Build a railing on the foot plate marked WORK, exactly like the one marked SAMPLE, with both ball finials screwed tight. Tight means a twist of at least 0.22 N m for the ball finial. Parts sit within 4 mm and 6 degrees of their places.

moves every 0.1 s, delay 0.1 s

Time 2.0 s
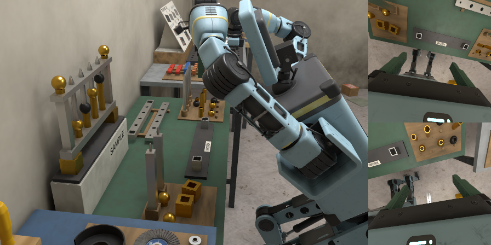C526 R555616639500600499515501599110e629583651 L517591537500600500516500599110e528573470

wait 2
R500501500 L500501500
Re501497502 Le499497498
Re501495502 Le498495497
Re501494503 Le498494496
Re501494504 Le497494496
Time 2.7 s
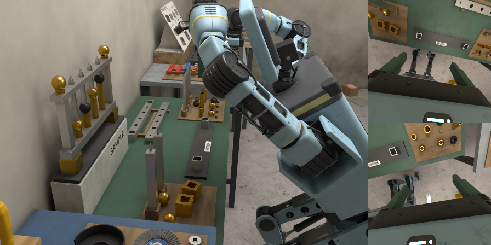C526 R555617639500600499515501599110e629582652 L517592537500600500516500599110e527571469

Re501492504 Le497492495
R499501500e501491504 L499501500e497491495
Re501490504 Le497490495
Re501490505 Le497490495
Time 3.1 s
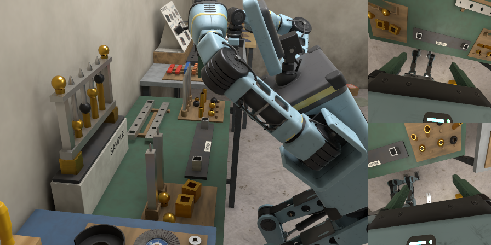C526 R555617639500600499516501599110e630578653 L517592537500600500516500599110e526567467

Re501490505 Le497489495
Re501489505 Le497489495
Re501489505 L500501500e497488495
Re500489504 Le497488495
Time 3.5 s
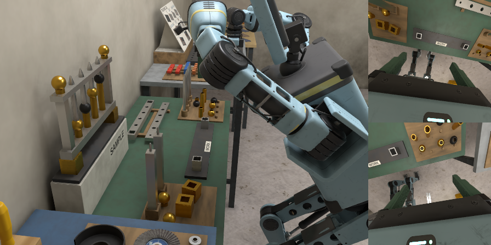C526 R555617639500600499516501599110e630573655 L517592537500600500516500599110e525562465

Re500489504 Le498489496
Re500489504 Le498489496
Re500489504 Le498488496
R499500500e500488504 L500500500e498488496
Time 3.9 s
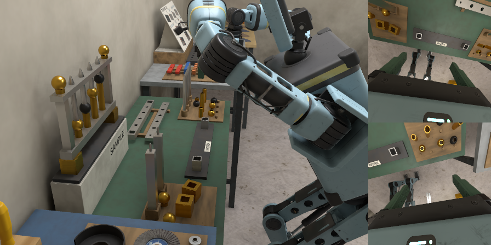C526 R555617639500600499515501599110e630568657 L517592537500600500516500599110e524557463

Re499488504 Le498488497
Re500489503 Le499488497
R500499500e500491503 L500500500e500489498
Re500492503 Le500491498
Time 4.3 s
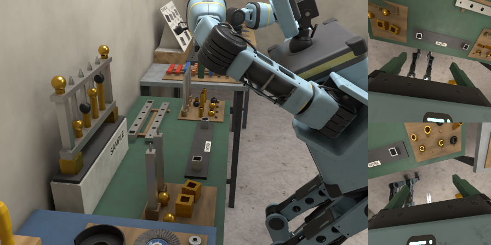C526 R555617639500600499515501599110e630563659 L517592537500600500515500599110e523552462

Re500493502 L500499500e500492498
Re500494502 L500499500e500493499
R500499500 Le500495499
hold
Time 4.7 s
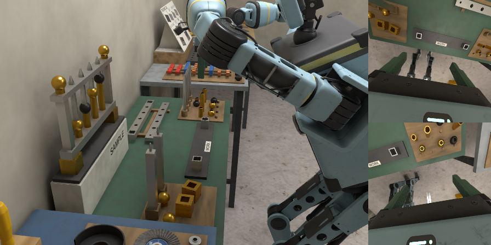C526 R555617639500600499516501599110e630560659 L517591537500600500516500599110e523549461

hold
hold
hold
hold
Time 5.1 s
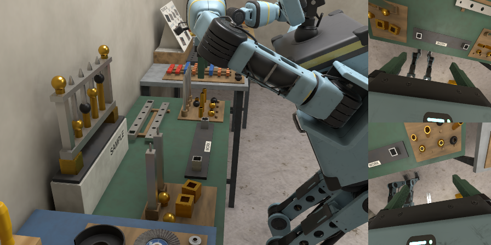C526 R555617639500600499516501599110e630560659 L517592537500600500516500599110e523549461

hold
B501498500
B503493500
B506487500
B508481500
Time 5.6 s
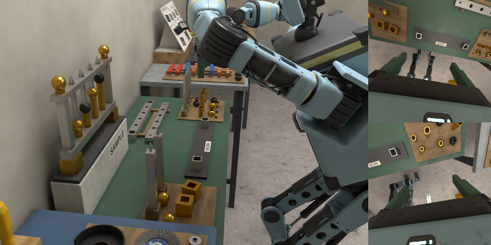C526 R555616640500600499516501599110e629560662 L517591539500600500515500599110e522549464

B510475500
B512470500
B514468500
B515467500
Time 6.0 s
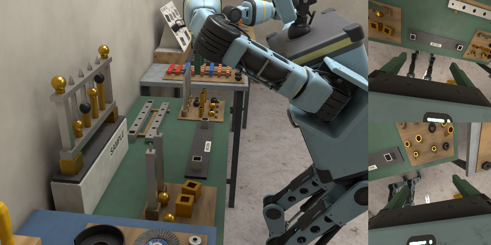C526 R552616653500600499516501599110e626560675 L514591551500600500516500599110e519549477

B515466500
B514467500
L501499500 B513470500
B511474500
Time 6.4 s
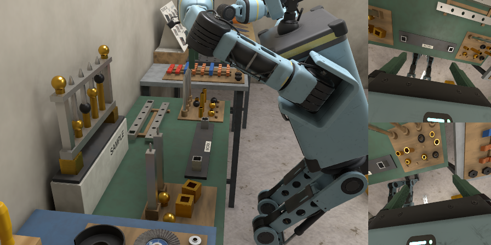C526 R547617669500600499516501599110e622560691 L509592567500600500516500599110e515549493

B509479500
B506485500
B504491500
hold
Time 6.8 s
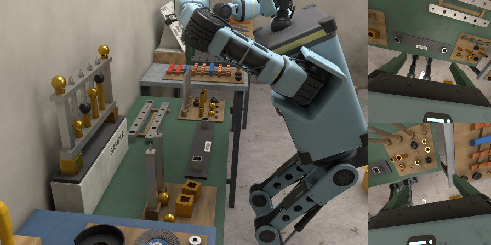C526 R545617678500600499516501599110e620560698 L507591576500600500516500599110e513549500

hold
hold
hold
R500501501499500500500
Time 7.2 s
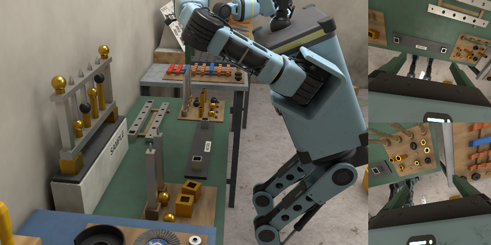C526 R545616677500600499516501599110e620560698 L507591576500600500515500599110e513549500

R499502501499500501500e501507502
R498502499498500502500e501513504
R497502498497500502500e500516505
R496502499497500502500e498519505
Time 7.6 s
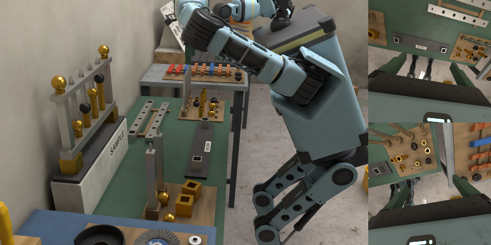C526 R544617677498600496516504599110e620565700 L507591576500600500516500599110e513549500

R494504497496499502500e497523506
R492504495495498503500e495526506
R490503493496497503500e491527506
R488503491496496503500e486527505
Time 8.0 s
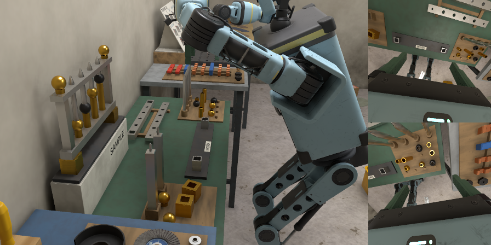C526 R542618676494599490513511599110e618576702 L507591576500600500516500599110e513549500

R486502488496495503500e482526505
R483501486497494503500e478527503
R481499484498493503500e473525503
R480497481498492503500e471521501
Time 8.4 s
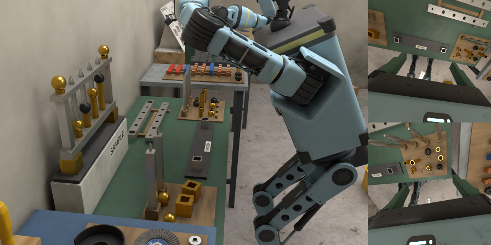C526 R535619670491598484505516599110e608588704 L507591576500600500516500599110e513549500

R479493480499491503500e468515499
R479491479501491503500e465511497
R479489478503491503500e465507496
R480488478504491503500e464502494
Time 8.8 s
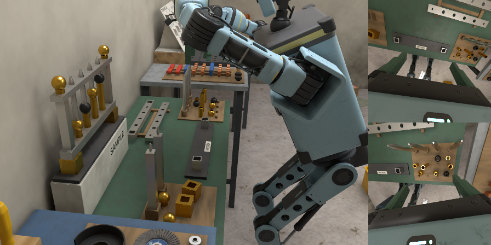C526 R526616661489598483490516598110e593593702 L507591576500600500516500599110e513549500

R482487479504491503500e467499493
R484486481504492503500e469497492
R486486482505493503500e471493491
R488487484505493503500e476491492
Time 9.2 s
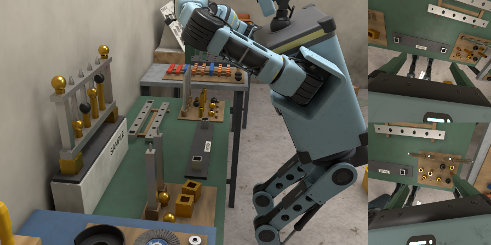C526 R518610652487598487477509597110e579591699 L507591576500600500516500599110e513549500

R490487487505494502500e480491493
R493490489504496502500e483492493
R495492492503497502500e489493495
R497495495502498501500e492495496
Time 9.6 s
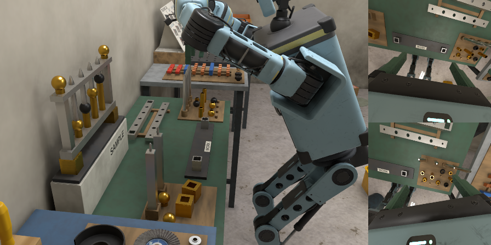C526 R514605647484598493469502595110e572588696 L507591576500600500516500599110e513549500

R498497498e496497498
hold
hold
hold
